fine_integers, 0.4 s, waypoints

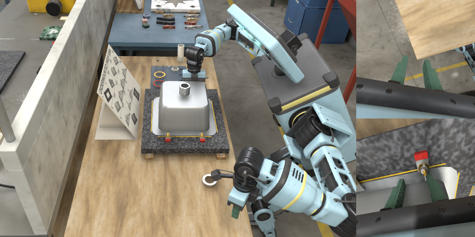R 449 -292 80, 0 20 -98, -100 0 0, 42. L 371 486 190, 0 0 -100, -53 -85 0, 31. Base. Camera 608 1119 1076, -5 -77 -63, -100 4 3
44904,-29238,7975,-21177,21109,2177,4249,37062,48574,19031,30209,-8614,61,3099,0,0,0

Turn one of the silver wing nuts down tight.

46800,-31207,8011,-21155,21090,2146,4177,37098,48561,19027,30206,-8612,58,3099,15,-15,0
